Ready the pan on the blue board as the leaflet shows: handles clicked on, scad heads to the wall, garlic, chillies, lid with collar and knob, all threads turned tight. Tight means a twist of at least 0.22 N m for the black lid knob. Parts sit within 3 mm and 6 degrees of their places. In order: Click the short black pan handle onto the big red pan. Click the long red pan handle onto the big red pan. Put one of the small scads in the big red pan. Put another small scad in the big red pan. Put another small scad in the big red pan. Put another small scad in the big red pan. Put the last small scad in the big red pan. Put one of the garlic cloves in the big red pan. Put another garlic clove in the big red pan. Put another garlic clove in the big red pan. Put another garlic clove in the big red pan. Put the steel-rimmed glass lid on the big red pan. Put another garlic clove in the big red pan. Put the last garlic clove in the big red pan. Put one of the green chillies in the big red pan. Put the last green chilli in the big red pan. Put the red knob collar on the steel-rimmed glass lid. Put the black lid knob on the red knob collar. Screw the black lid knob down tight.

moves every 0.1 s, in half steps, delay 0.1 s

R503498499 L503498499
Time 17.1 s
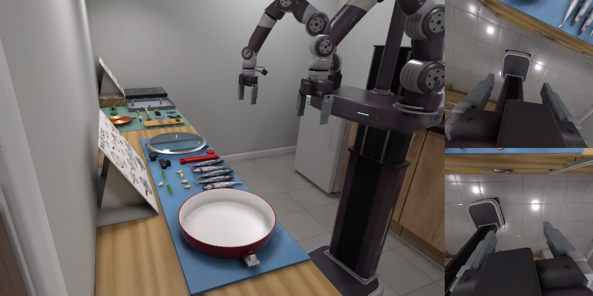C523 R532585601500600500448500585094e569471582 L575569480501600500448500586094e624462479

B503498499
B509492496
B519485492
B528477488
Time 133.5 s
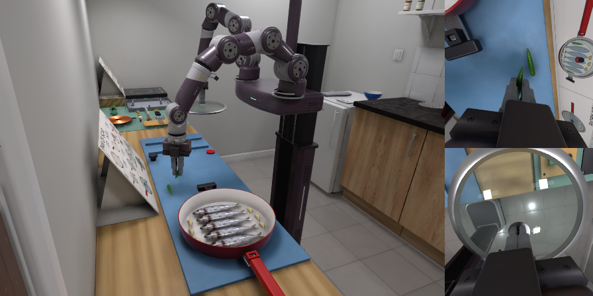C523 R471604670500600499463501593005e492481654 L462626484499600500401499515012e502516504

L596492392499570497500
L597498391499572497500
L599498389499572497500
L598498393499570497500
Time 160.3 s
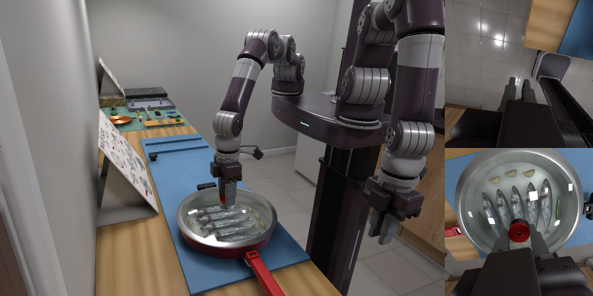C523 R505617427502600500464501593041e528510471 L585603372500600501464499593015e591483402

R501512503
hold
R501504503
hold
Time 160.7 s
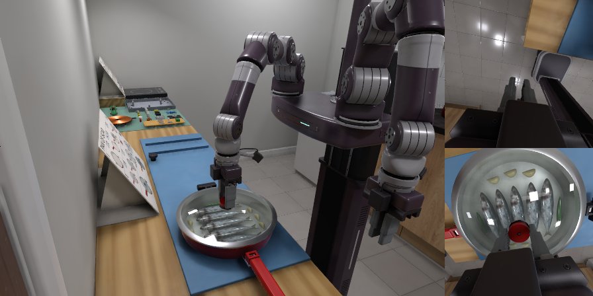C523 R505619427502600500464501593041e527512470 L585603372500600501464499593015e591483402

hold
R501506503
R501514503
R501512503
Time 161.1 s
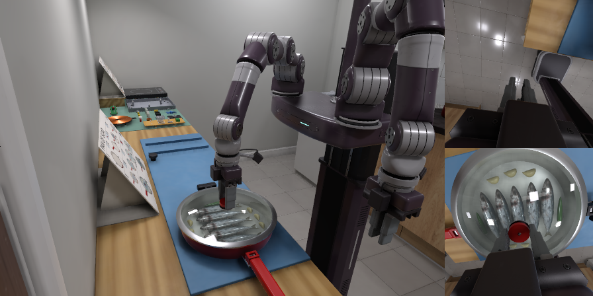C523 R505620427502600500464500593041e527512470 L585603372500600501464499593015e591483402

R501506503498500499510
R501502503498500499506
R501500503500500500500
hold
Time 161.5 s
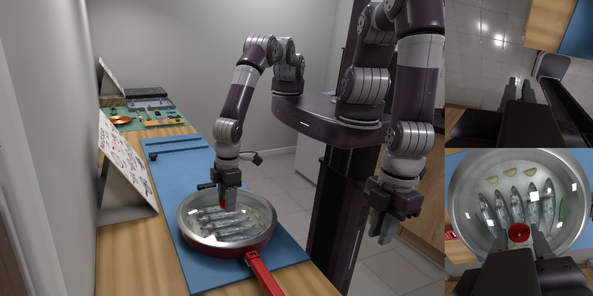C523 R505622427502600500464501593047e527514470 L585603372500600501464499593015e591483402

hold
hold
R501486503
R500472506
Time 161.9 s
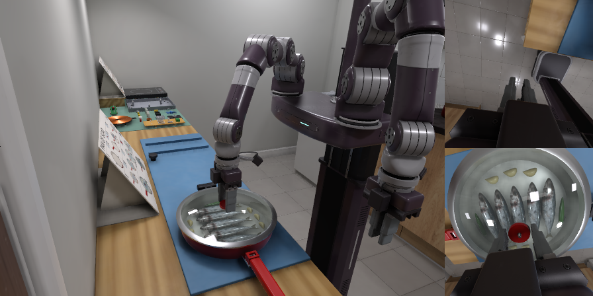C523 R505621427502600500464501593047e527514470 L585603372500600501464499593015e591483402

R489466520500502500500
R476468541500506500500
R451480572499510502500
R431492602499512504500
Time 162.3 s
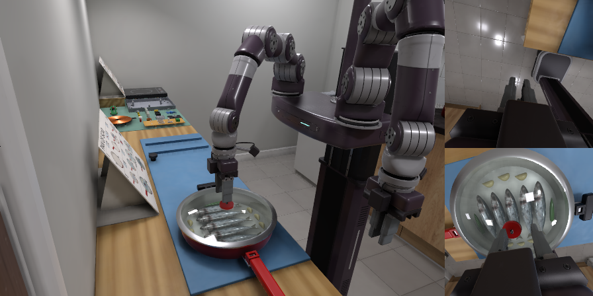C523 R501615432502600499467501594047e526508473 L585603372500600501464499593015e591483402

R421498619499514502500
R419498621501516503500
R418498623501516503500
R417500625501516504500
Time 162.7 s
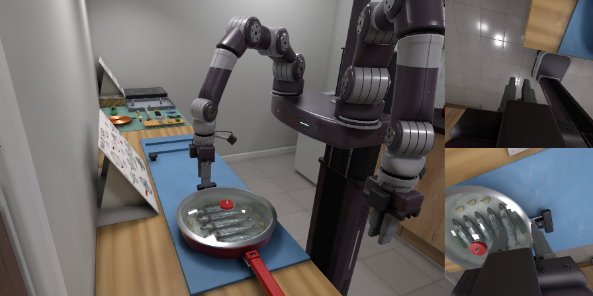C523 R485615455500600499477501597047e516502484 L585603372500600501464499593015e591483402

R418500623501514504500
R418500623503514505500
R417498625503516503500
R417500625501516503500
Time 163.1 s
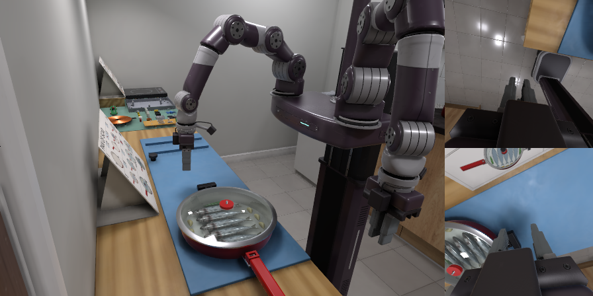C523 R467615480497600498487501599047e505500500 L585603372500600501464499593015e591483402

R417508625501516504500
R417518625503516505500
R417526626503516505500
R417530625501516504500
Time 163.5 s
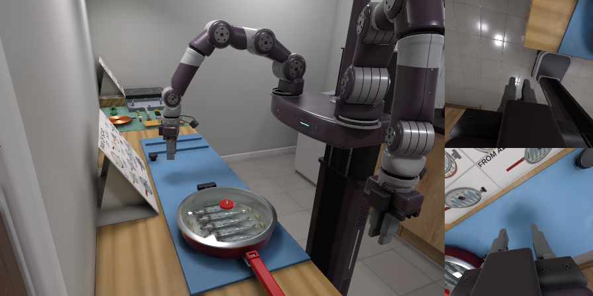C523 R450618505496600499499501600047e495504516 L585603372500600501464499593015e591483402

R415530624501516504500
R415530626503516505500
R418532623503514505500
R428530611503514505500
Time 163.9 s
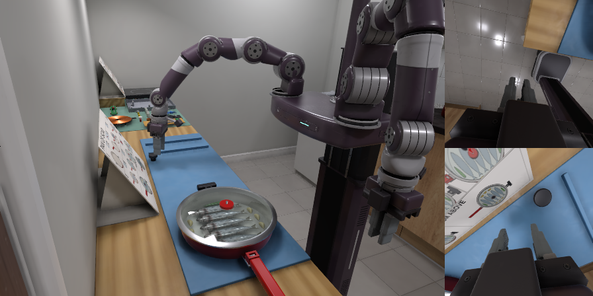C523 R433624530494600500510501600047e488517531 L585603372500600501464499593015e591483402

R449522580503510505500
R469514549503506505500
R487506521
hold
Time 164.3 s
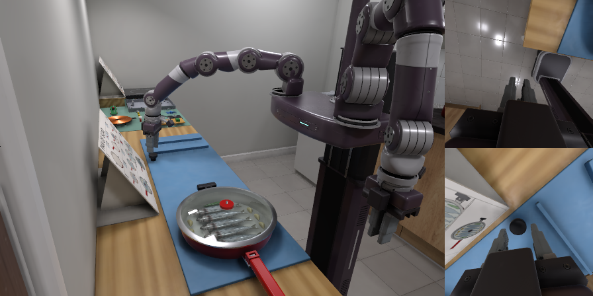C523 R423629544492600501516500599047e485532541 L585603372500600501464499593015e591483402

hold
R500498500500500500500
hold
R502498501
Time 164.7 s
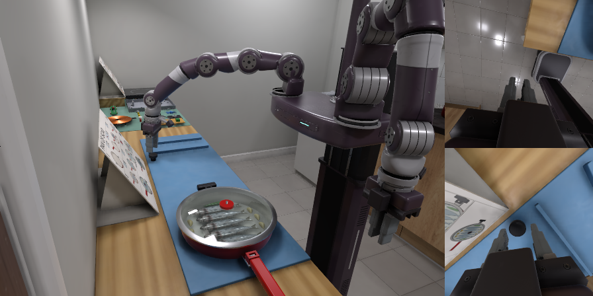C523 R423629544492600501516500599047e485533541 L585603372500600501464499593015e591483402

hold
hold
hold
hold
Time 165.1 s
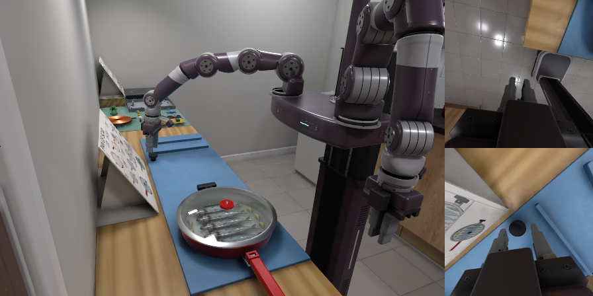C523 R423629544492600501516500599047e485533541 L585603372500600501464499593015e591483402

hold
R503498499
hold
hold
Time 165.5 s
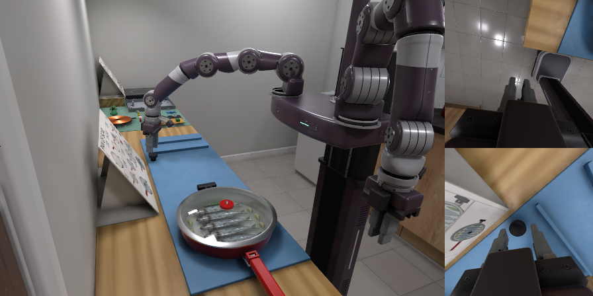C523 R423629544492600501516500599047e485533541 L585603372500600501464499593015e591483402

hold
R503510497
R506520494
R506532496
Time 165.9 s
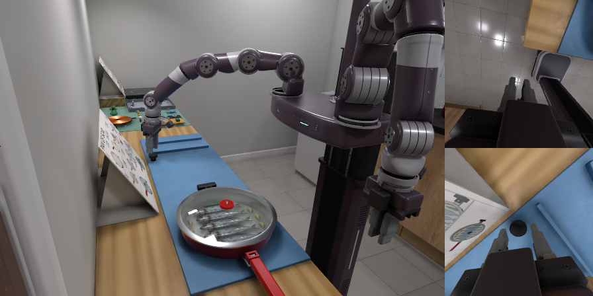C523 R423630543492600501516500599047e485533541 L585603372500600501464499593015e591483402

R503536499
R502530501
R502520501
R502512501
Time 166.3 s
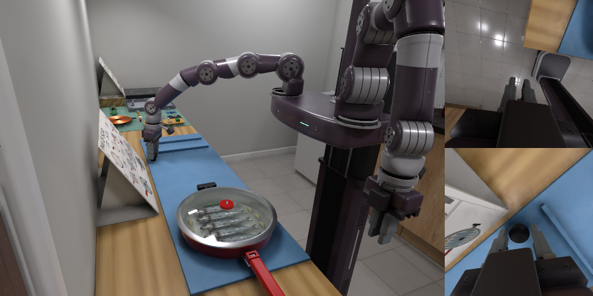C523 R423637543492600501516500599047e486540540 L585603372500600501464499593015e591483402

R502506501499500502485
hold
R502498501
hold
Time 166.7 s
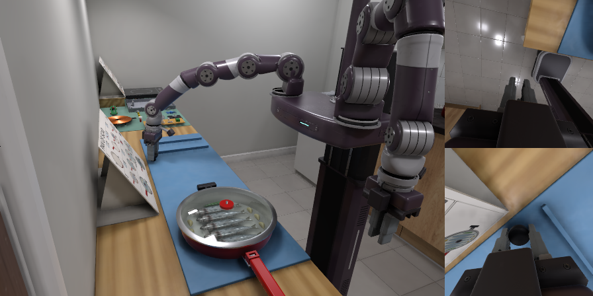C523 R423638543492600501516500599038e486542541 L585603372500600501464499593015e591483402

R503496497500498500500
R511486485500486500490
R524470466500468500500
R544452435500440500500
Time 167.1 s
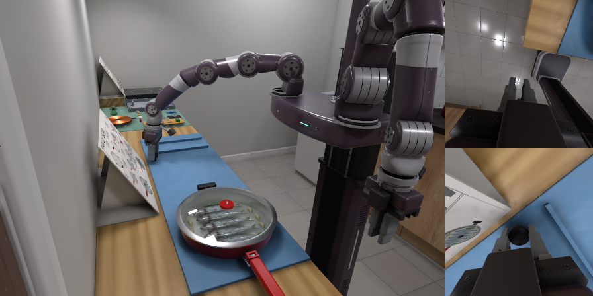C523 R425637541491600500509500600038e486540540 L585603372500600501464499593015e591483402

R565442410501416498500
R577436393501400498500
R578436389501396498500
R578436389499396497500
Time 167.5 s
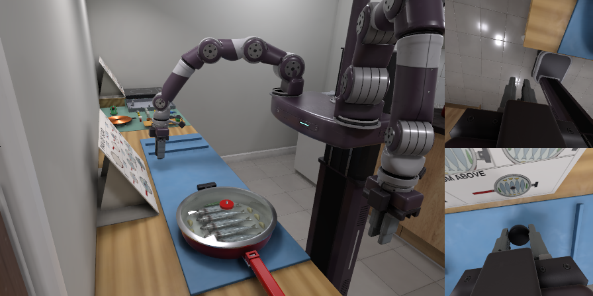C523 R437625522492600496450499587038e488519531 L585603372500600501464499593015e591483402

R577438393499396496500
R577444393499396497500
R577456393499396497500
R577474393499396497500
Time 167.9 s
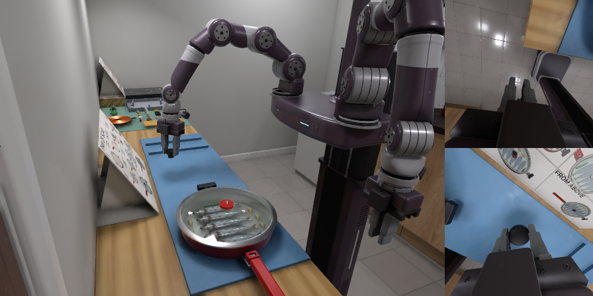C523 R453614500497600492405499530038e496503519 L585603372500600501464499593015e591483402

R577490393499396497500
R577496393499396497500
R577498393498396499500
R576498394498396499500
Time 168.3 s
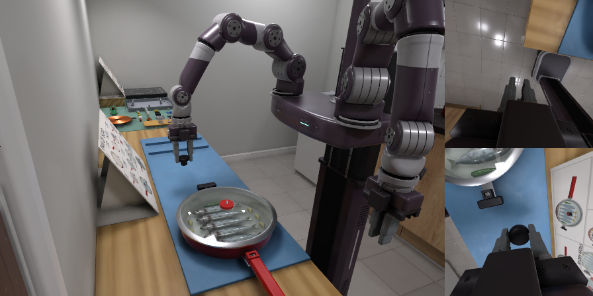C523 R469611478504600493410500457038e503499505 L585603372500600501464499593015e591483402

R576498396499398497500
R578498395499396497500
R576500394498396499500
R574498396498396499500
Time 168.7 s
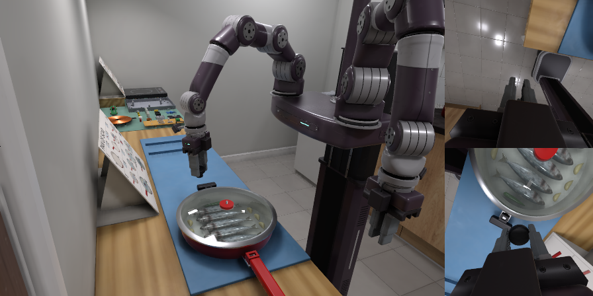C523 R485611456508600498462501407038e512501491 L585603372500600501464499593015e591483402

R574498396498398499500
R575498398499400497500
R568498407499406497500
R550498430498428499500
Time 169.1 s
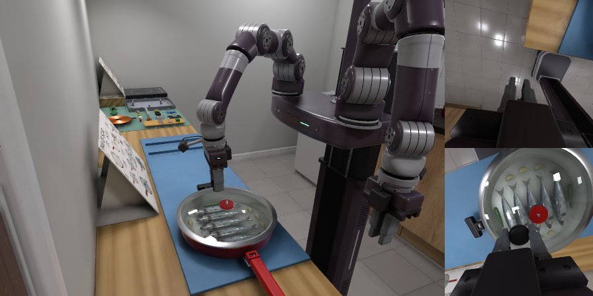C523 R500611434509600504534501406038e522506477 L585603372500600501464499593015e591483402

R529498461498460499500
R514498483498482499500
hold
hold
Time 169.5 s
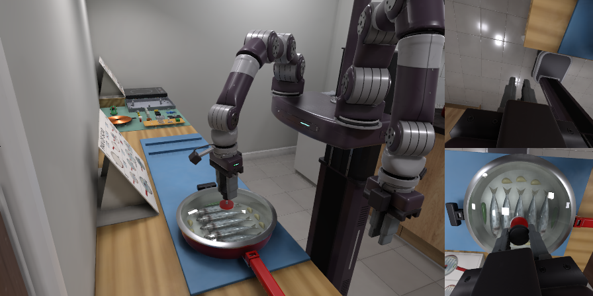C523 R505611427508600506558500418038e527511471 L585603372500600501464499593015e591483402

hold
R501506503498500499500
R503512503496500499500
R503512505
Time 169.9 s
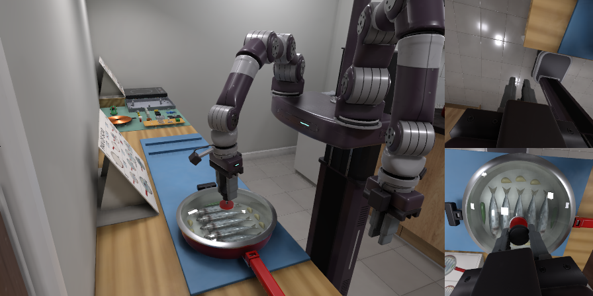C523 R505612426508600505558499418038e527511471 L585603372500600501464499593015e591483402

R501508504
R501510503
R501512503
hold
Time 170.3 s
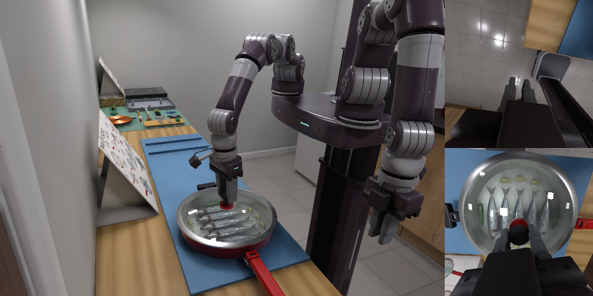C523 R505615427509600504558499418038e527513471 L585603372500600501464499593015e591483402

hold
hold
R501502503502546501500
R501504503502592501500
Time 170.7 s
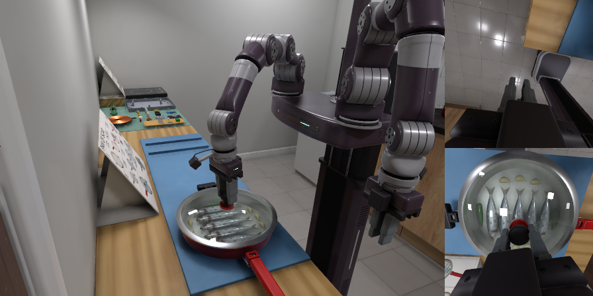C523 R505615426509600504556498417038e527513471 L585603372500600501464499593015e591483402

R503504503502614501500
R503506505502614501500
R503506505502612501500
R503508505502614501500
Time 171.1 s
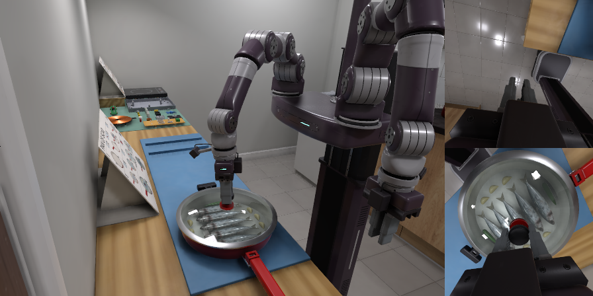C523 R505615426508600496480498402038e526511472 L585603372500600501464499593015e591483402

R503508505501616498500
R503508505501616498500
R503508505501614498500
R503506505501612498500
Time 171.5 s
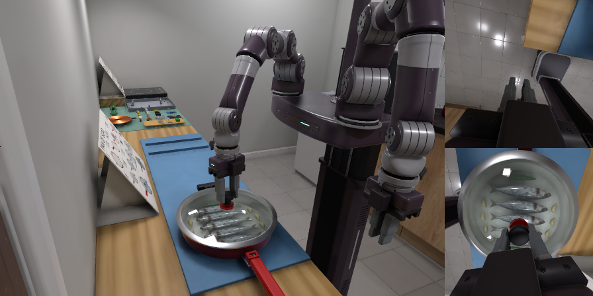C523 R505615426503600492414498448038e527508473 L585603372500600501464499593015e591483402

R501508504501612498500
R500508506501614498500
R502508507501614498500
R503508505501614498500
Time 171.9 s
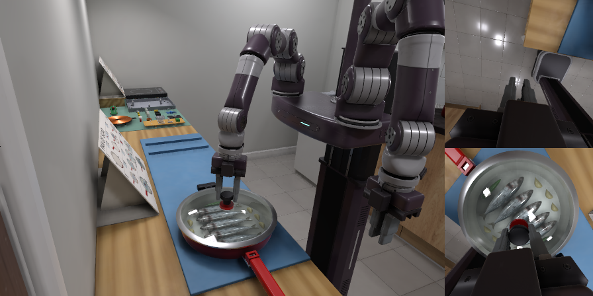C523 R505615426496600492403498526038e529507473 L585603372500600501464499593015e591483402

R503508505501616498500
R503508505501614498500
R503508505501614498500
R503506505498614499500
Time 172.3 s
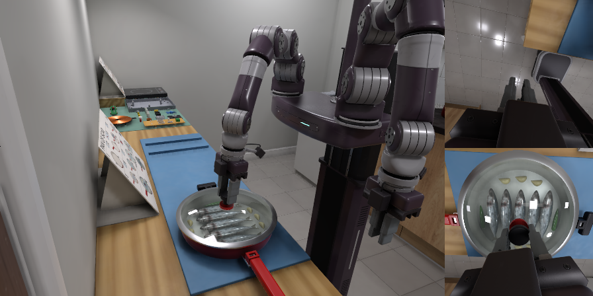C523 R505615426492600498453498588038e531508471 L585603372500600501464499593015e591483402

R503506505498614499500
R503506505500614500500
R503506505500614500500
R503506505498614499500
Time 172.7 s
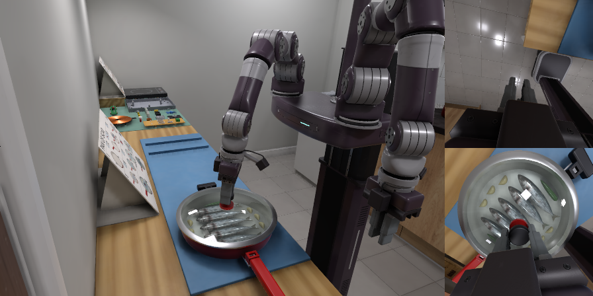C523 R505615427493600505532498595038e531510470 L585603372500600501464499593015e591483402

R503506505498616499500
R503506505500614500500
R503506505500612500500
R503506505499606502500
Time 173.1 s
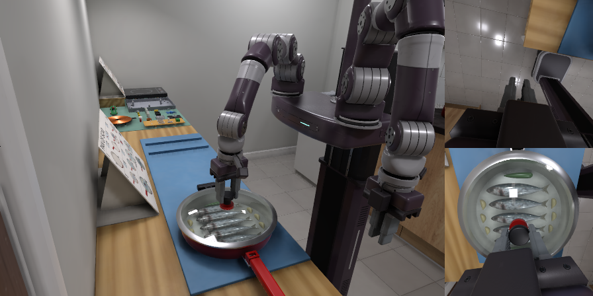C523 R505615427499600509591498541038e530513470 L585603372500600501464499593015e591483402

R503506505500570500500
hold
hold
hold
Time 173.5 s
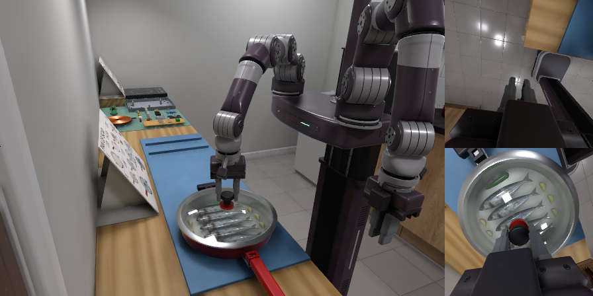C523 R505616427502600509600498502038e529514470 L585603372500600501464499593015e591483402

R503504505500500500510
R501500504500494500500
R501496503497458501500
R502494501496416501500
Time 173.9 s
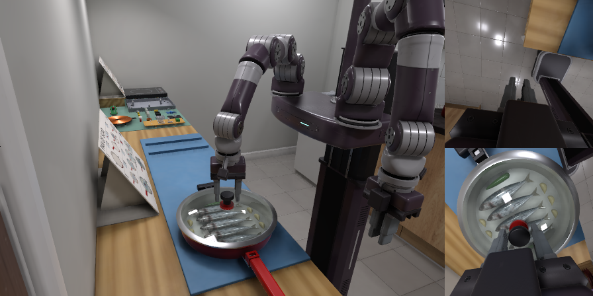C523 R505616427502600509600498507048e529514470 L585603372500600501464499593015e591483402

R501498503496396499500
R499498502494390498500
R501498503495392496500
R502498501497392497500
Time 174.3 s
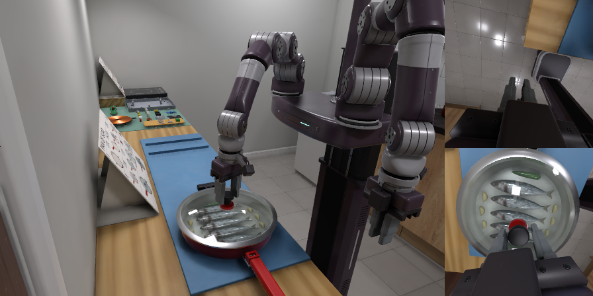C523 R505616427498600504569498572048e530512470 L585603372500600501464499593015e591483402

R502498501497390497500
R501498503497390495500
R501498503499390496500
R501498503499390496500
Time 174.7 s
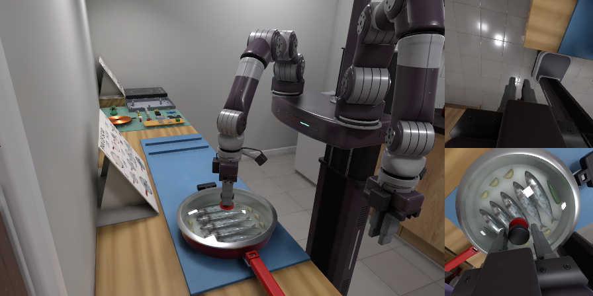C523 R505616427499600501497499600048e530510471 L585603372500600501464499593015e591483402

R501498503501390496500
R501498503501392498500
R501498503500392500500
R501498503500390500500
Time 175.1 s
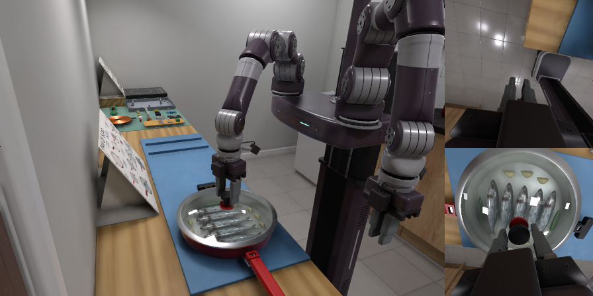C523 R505616427500600500427500569048e529510472 L585603372500600501464499593015e591483402

R501498504500390500500
R501498503500392500500
R501498503500390500500
R501498503500390500500
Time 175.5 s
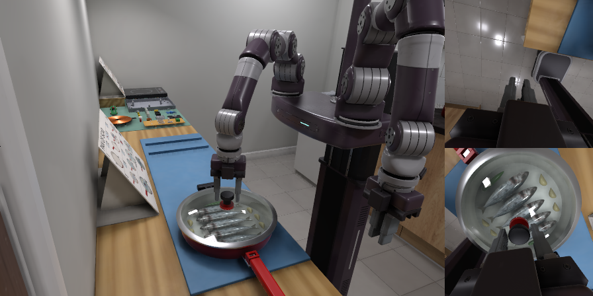C523 R505616427500600500400500496048e529510472 L585603372500600501464499593015e591483402

R501498503500392500500
R501498503500392500500
R501498503500392500500
R501498503498392499500
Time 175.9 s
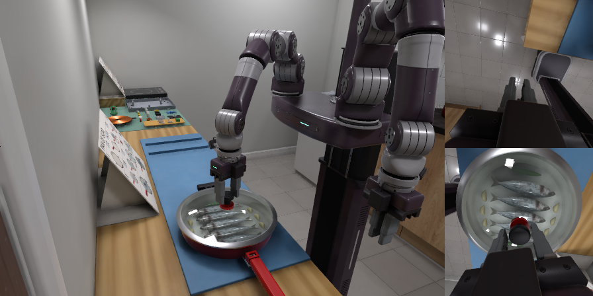C523 R505616427500600501432501427048e529510472 L585603372500600501464499593015e591483402

R501498503498390499500
R501498504500390500500
R501498504500390500500
R501498503500390500500
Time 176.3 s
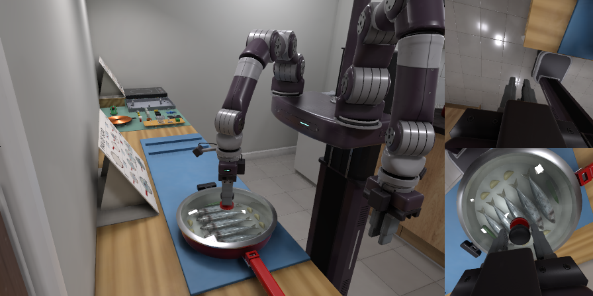C523 R505616427501600501504501400048e529510472 L585603372500600501464499593015e591483402

R501498503498392499500
R501498503498400499500
R501498503500434500500
R501498503500476500500
